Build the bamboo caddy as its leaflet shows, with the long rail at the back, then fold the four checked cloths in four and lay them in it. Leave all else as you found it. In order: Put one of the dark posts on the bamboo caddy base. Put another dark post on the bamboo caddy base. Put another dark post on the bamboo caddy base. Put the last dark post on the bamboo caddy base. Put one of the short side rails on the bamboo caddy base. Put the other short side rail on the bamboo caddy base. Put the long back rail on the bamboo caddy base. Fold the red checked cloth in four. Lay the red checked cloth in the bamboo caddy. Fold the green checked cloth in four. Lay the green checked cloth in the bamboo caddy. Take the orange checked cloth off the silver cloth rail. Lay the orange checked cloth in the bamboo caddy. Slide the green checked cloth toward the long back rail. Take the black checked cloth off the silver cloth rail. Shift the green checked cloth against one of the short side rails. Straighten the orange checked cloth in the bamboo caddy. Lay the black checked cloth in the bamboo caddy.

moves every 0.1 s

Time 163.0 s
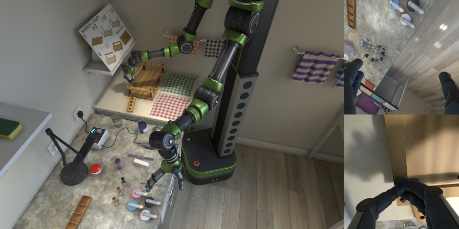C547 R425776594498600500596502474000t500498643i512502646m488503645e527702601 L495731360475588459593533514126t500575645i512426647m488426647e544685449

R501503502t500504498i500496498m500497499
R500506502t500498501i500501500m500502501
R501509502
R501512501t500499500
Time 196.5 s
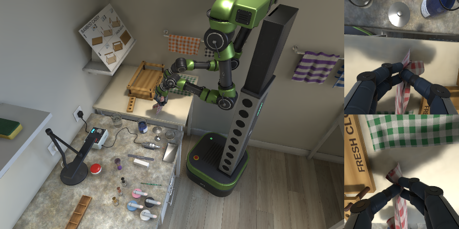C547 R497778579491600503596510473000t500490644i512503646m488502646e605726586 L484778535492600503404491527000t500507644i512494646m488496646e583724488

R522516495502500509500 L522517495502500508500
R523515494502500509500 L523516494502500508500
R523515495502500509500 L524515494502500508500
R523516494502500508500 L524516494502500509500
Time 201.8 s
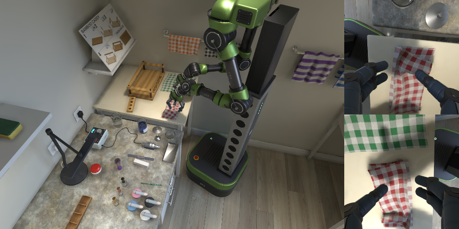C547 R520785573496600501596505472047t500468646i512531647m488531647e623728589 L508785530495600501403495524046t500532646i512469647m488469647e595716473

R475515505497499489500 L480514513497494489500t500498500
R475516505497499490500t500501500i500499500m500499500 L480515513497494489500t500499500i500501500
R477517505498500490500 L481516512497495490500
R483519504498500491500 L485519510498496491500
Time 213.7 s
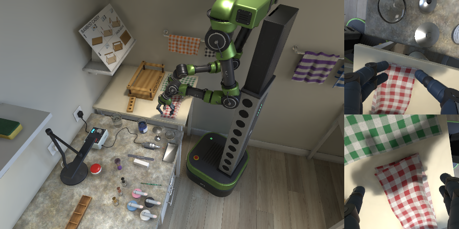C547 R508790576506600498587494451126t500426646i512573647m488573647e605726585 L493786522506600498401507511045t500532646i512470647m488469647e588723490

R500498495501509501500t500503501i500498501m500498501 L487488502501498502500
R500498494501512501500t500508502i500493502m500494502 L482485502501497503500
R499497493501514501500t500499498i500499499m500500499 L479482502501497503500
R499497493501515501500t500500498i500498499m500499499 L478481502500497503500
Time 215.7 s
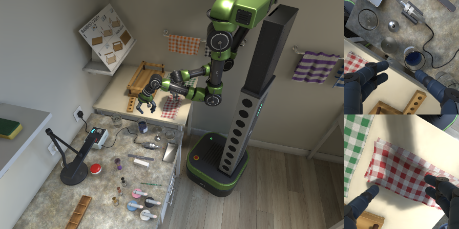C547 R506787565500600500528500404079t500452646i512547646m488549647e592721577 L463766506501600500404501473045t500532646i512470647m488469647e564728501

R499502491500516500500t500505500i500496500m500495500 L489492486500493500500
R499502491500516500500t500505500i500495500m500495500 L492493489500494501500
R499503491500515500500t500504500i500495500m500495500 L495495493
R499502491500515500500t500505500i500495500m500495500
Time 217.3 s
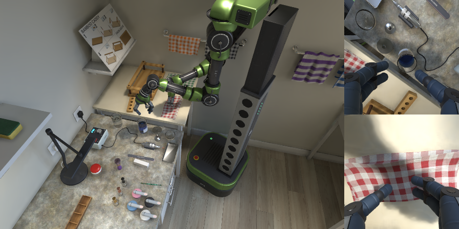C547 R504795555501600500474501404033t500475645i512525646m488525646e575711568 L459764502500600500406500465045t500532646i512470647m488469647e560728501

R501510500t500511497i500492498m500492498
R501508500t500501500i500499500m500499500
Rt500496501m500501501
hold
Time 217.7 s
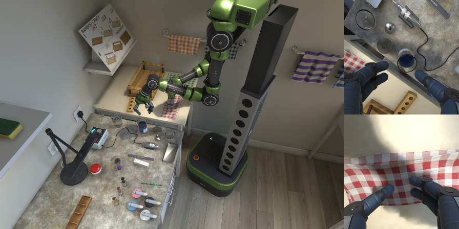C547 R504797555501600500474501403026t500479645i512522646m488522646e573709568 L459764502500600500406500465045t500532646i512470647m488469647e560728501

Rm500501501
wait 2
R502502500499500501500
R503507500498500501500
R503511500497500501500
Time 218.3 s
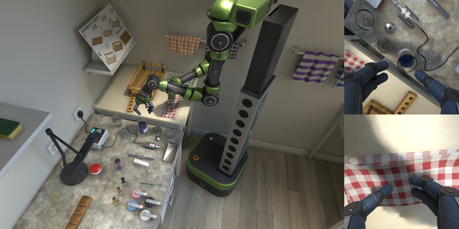C547 R504798555500600500474500404030t500476645i512523646m488523647e574709568 L459764502500600500406500465045t500532646i512470647m488469647e560728501

R503512501
R503511500
R502508500
R502506500
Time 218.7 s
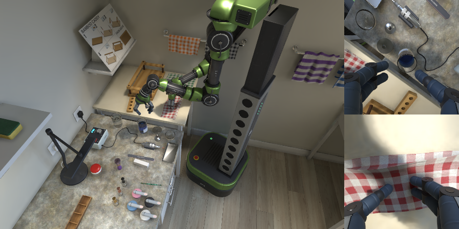C547 R504801555500600498474498404030t500476645i512523646m488523647e573709568 L459764502500600500406500465045t500532646i512470647m488469647e560728501

R502506500
R502504500t500499501
R502503500
R502502501i500501501m500501500
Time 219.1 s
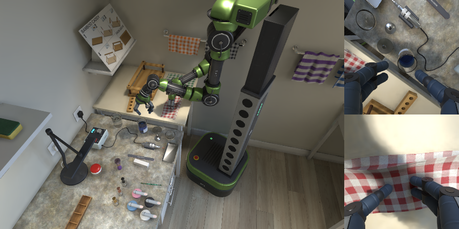C547 R504801555499600498474498404030t500476645i512523646m488523647e572708568 L459764502500600500406500465045t500532646i512470647m488469647e560728501

hold
hold
Rt500499501
R502502500
Ri500501500
Rt500498501
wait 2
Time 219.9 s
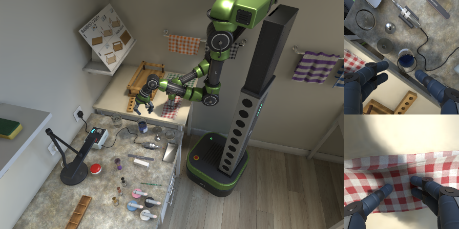C547 R504801555500600498474498404031t500476645i512523647m488524647e573709568 L459764502500600500406500465045t500532646i512470647m488469647e560728501

Rt500504500i500495500m500495500
Rt500505500
Ri500495500m500495500
Rt500504500i500495500m500495500
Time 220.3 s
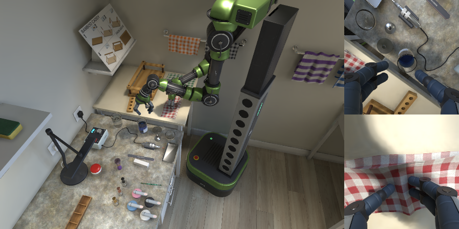C547 R504801555500600498474498404022t500480645i512519647m488519647e572709568 L459764502500600500406500465045t500532646i512470647m488469647e560728501

Rt500504500i500495500m500495500
Rt500504500i500495500m500495500
Rt500504501i500495500m500495500
Rt500504501i500495500m500495500
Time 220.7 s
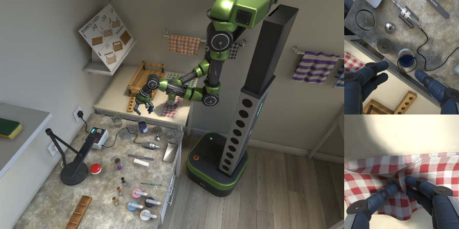C547 R504801555499600498474498404012t500485645i512513647m488514647e573709568 L459764502500600500406500465045t500532646i512470647m488469647e560728501

Rt500504500i500495500m500495500
Rt500505500i500494500m500495500
Rt500505500i500494500m500495500
Ri500494500m500495500
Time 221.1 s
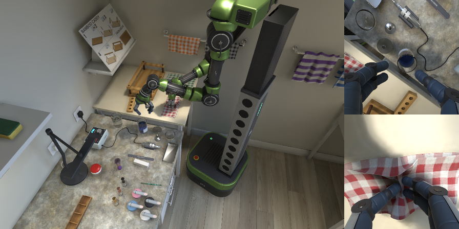C547 R504801555499600498474498404001t500490645i512508647m488508647e573709568 L459764502500600500406500465045t500532646i512470647m488469647e560728501

Rt500505500i500494500m500495500
Rt500503500i500494499m500494499
Rt500500499i500498499m500493499
Rt500504498i500495498m500496498
Rt500509496i500492496m500493496
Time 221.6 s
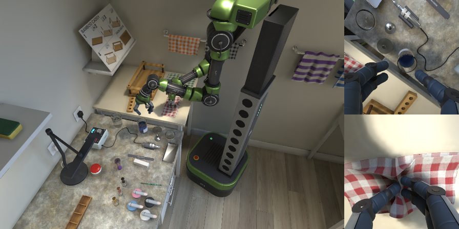C547 R504801554499600498474497404000t500490646i512506647m488505647e573709568 L459764502500600500406500465045t500532646i512470647m488469647e560728501

Rt500514494i500488495m500491495
Rt500515494i500487495m500489495
hold
Rt500514494
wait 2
R503498501
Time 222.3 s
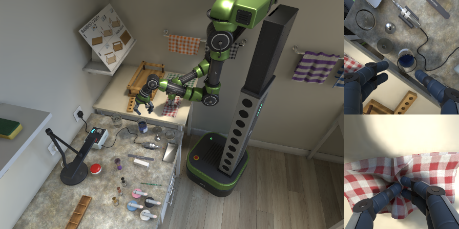C547 R504801554499600497474497404000t500491645i512506647m488505647e573709568 L459764502500600500406500465045t500532646i512470647m488469647e560728501

R503494501
R503487501501500500500i500487494
R502480501
R502476501
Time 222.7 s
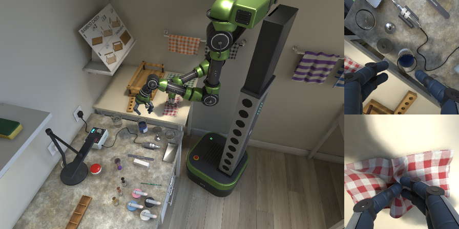C547 R504798555500600498474498404000t500492645i512505647m488505647e575711569 L459764502500600500406500465045t500532646i512470647m488469647e560728501

R502474501501500500500
R502474500502500500500
R502475500
R502479500
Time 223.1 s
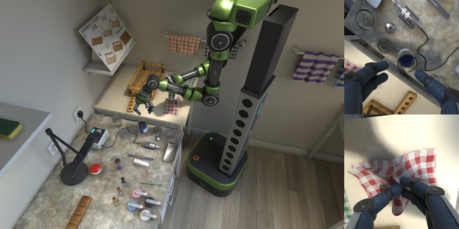C547 R504790555499600500474500404000t500492645i512505647m488505647e578713570 L459764502500600500406500465045t500532646i512470647m488469647e560728501

R502484500
R502490500
hold
hold
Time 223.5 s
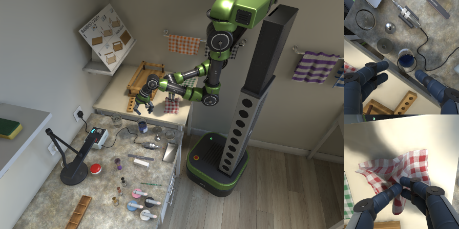C547 R505787555500600500474500404000t500492645i512505647m488505647e579713570 L459764502500600500406500465045t500532646i512470647m488469647e560728501

hold
hold
R501492501499497500500
R501484502498494501500
R501473504496489501500
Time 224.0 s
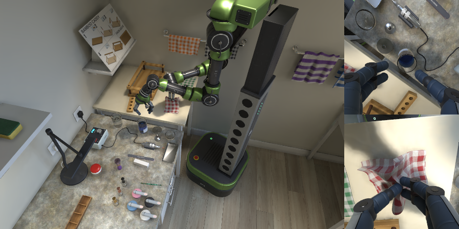C547 R505784555499600499477499403000t500492645i512505647m488505647e580714570 L459764502500600500406500465045t500532646i512470647m488469647e560728501

R501466505495486502500
R501463506495483502500
R500465507496482502500
R499473510498481501500
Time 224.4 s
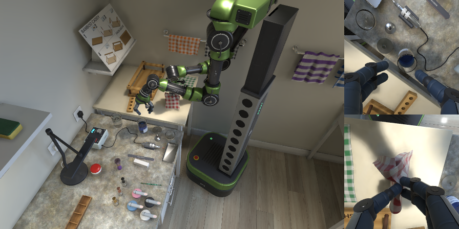C547 R504774557498600493495493400000t500492645i512505647m488505647e585717573 L459764502500600500406500465045t500532646i512470647m488469647e560728501

R497481513499481501500
R497487515501481501500
R496490515501481501500
R496491515502480501500
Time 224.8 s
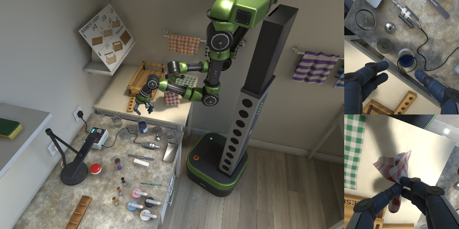C547 R503769561499600493515493401000t500492645i512505647m488505647e587719576 L459764502500600500406500465045t500532646i512470647m488469647e560728501

R496492516502480501500
R496492516502480501500
R496491516502481501500
R496491516502481502500
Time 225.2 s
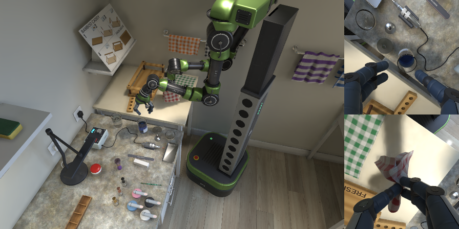C547 R501767565500600495533495406000t500492645i512505647m488505647e590720578 L459764502500600500406500465045t500532646i512470647m488469647e560728501

R496492516502481502500
R495493517502481501500
R494493518502481501500
R492494519502481501500
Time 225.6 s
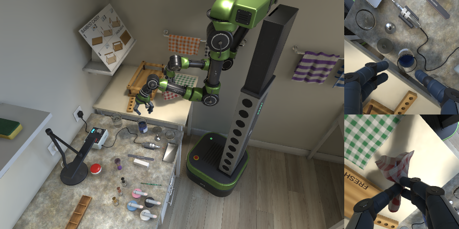C547 R499765571499600497554498416000t500492645i512505647m488505647e592721580 L459764502500600500406500465045t500532646i512470647m488469647e560728501

R490496520502481501500
R488497521502480502500
R486498522502480502500
R485499523502480502500
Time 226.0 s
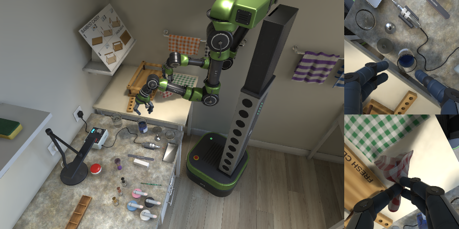C547 R496764577499600498569500427000t500492645i512505647m488505647e592722582 L459764502500600500406500465045t500532646i512470647m488469647e560728501

R485499523502481502500
R484499523502481501500
R484499523502481501500
R480499524502481502500
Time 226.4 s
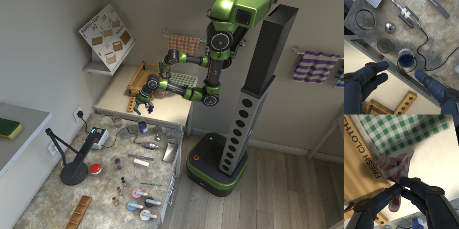C547 R490764585498600500584502445000t500492645i512505647m488505647e591721585 L459764502500600500406500465045t500532646i512470647m488469647e560728501

R475499525502481502500
R468499525502483502500
R461500524501486502500
R456500521501489503500
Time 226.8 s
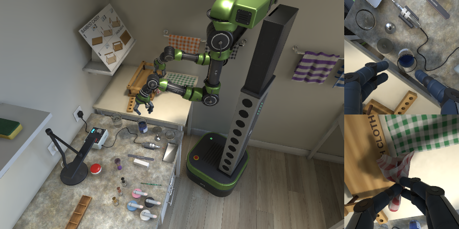C547 R481764591497600502591504459000t500492645i512505647m488505647e585719587 L459764502500600500406500465045t500532646i512470647m488469647e560728501

R453500519501492503500
R452500517501494503500
R452500516501495503500
R453500515501495503500
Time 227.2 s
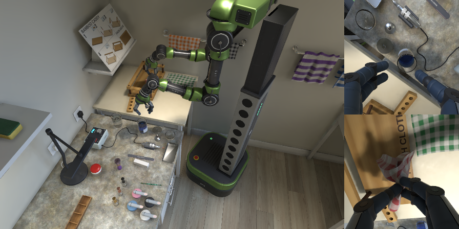C547 R464765597494600502594506467000t500492645i512505647m488505647e573712589 L459764502500600500406500465045t500532646i512470647m488469647e560728501

R453500515501495503500
R456500515501496503500
R460500513501496503500
R468499511
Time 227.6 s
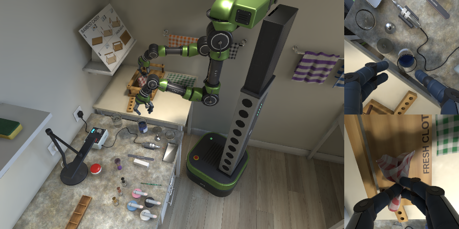C547 R451765601492600503595509471000t500492645i512505647m488505647e559700592 L459764502500600500406500465045t500532646i512470647m488469647e560728501

R476498508500497502500
R486498506500498502500
hold
R499499501
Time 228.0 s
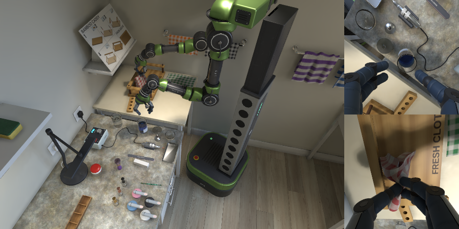C547 R445765604490599503596510474000t500492645i512505647m488505647e552692593 L459764502500600500406500465045t500532646i512470647m488469647e560728501

hold
hold
hold
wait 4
R500499501501500502500
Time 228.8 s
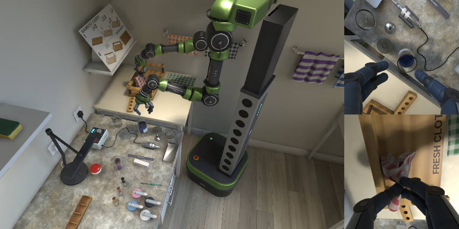C547 R444765603490599503596511474000t500492645i512505647m488505647e552692593 L459764502500600500406500465045t500532646i512470647m488469647e560728501

R498500501501500505500
R495501502502500508500
R493502502503500511500
R491502503503500513500
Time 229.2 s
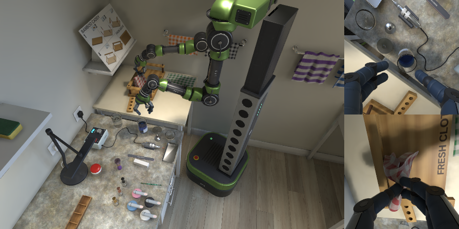C547 R443766604483598505595517474000t500492645i512505647m488505647e553694593 L459764502500600500406500465045t500532646i512470647m488469647e560728501

R491503503504500514500
R492504503504500514500
R494507503504500514500
R497512502503500514500
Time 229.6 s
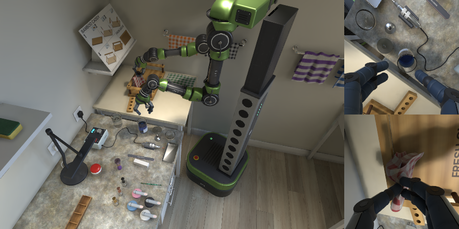C547 R439767605469595509591532475000t500492645i512505647m488505647e556697592 L459764502500600500406500465045t500532646i512470647m488469647e560728501

R501517501503500513500
R507521499503500512500
R511522497503500511500
R516521495502499510500
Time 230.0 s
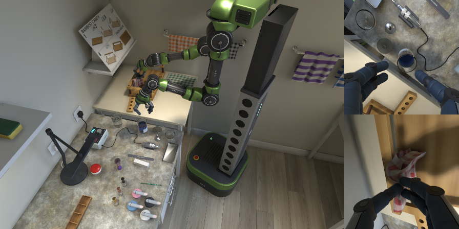C547 R439772605458590512587543476000t500492645i512505647m488505647e560701591 L459764502500600500406500465045t500532646i512470647m488469647e560728501

R519519494502499509500
R521517494502499508500
R522516495502500507500
R522515495502500507500
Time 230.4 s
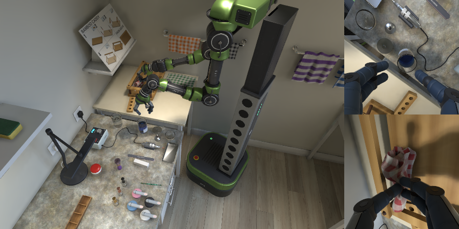C547 R445779604450585514582552478000t500492645i512505647m488505647e568708590 L459764502500600500406500465045t500532646i512470647m488469647e560728501

R522514495501500507500
R523514495501500507500
R523514495501500507500
R523515495502500507500
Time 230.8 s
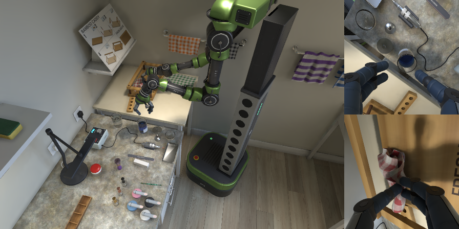C547 R451784602444581515578558478000t500492645i512505647m488505647e575714589 L459764502500600500406500465045t500532646i512470647m488469647e560728501

R523514494502500507500
R523514494502500507500
R523513493502500506500
R523513494502500506500
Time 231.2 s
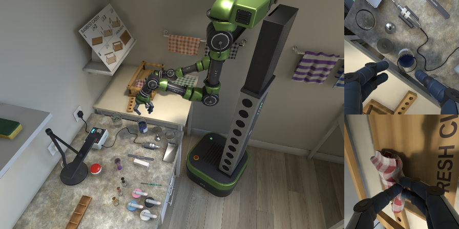C547 R457789600438577517574564480000t500492645i512505647m488505647e582717589 L459764502500600500406500465045t500532646i512470647m488469647e560728501

R523512494501500506500
R522511495501500506500
R520509495501500505500
R517507496501500504500
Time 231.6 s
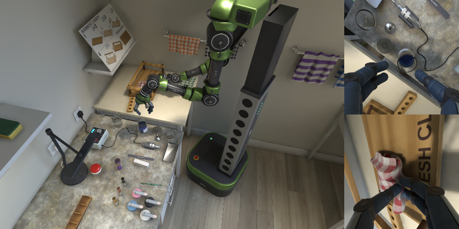C547 R464792599434573518570569481000t500492645i512505647m488505647e588720588 L459764502500600500406500465045t500532646i512470647m488469647e560728501

R514505497501500503500
R509503498
hold
R503500500
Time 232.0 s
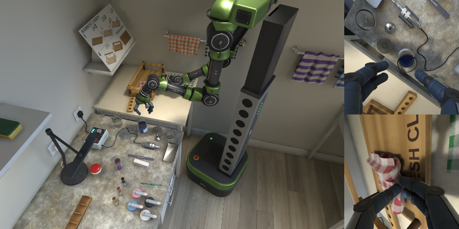C547 R467794598432571518568571481000t500492645i512505647m488505647e590721588 L459764502500600500406500465045t500532646i512470647m488469647e560728501

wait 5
R502499500t500511495i500490496m500491496
Rt500506497i500495497m500496497
R502498500t500497500i500505499m500505500
R502497500
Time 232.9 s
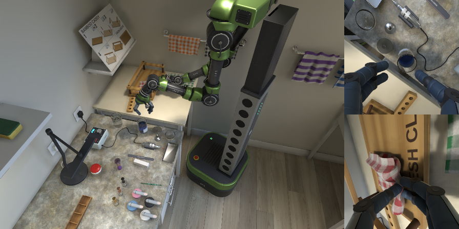C547 R467794598432571518568571481000t500492645i512505647m488505646e591721588 L459764502500600500406500465045t500532646i512470647m488469647e560728501

R502496500t500490501i500511500m500511500
R502495500t500494500i500506500m500506500
Rt500492500i500508500m500508500
R502496500t500496500i500504500m500504500
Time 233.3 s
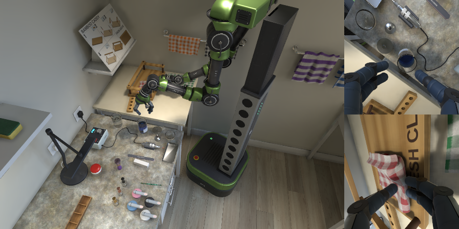C547 R467793598432571518568571481012t500485645i512514646m488514646e592722588 L459764502500600500406500465045t500532646i512470647m488469647e560728501

R505496499t500495500i500506500m500506500
R509495498t500496500m500505500
R514494496499499500500t500495500i500505500m500505500
R518492496499500498500
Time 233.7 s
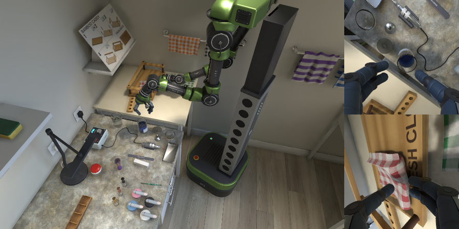C547 R469792597432571518568570481026t500478645i512521646m488521646e595723588 L459764502500600500406500465045t500532646i512470647m488469647e560728501

R520488496498500495500
R522484496498500492500
R520480496497500490500
R518478495497500489500
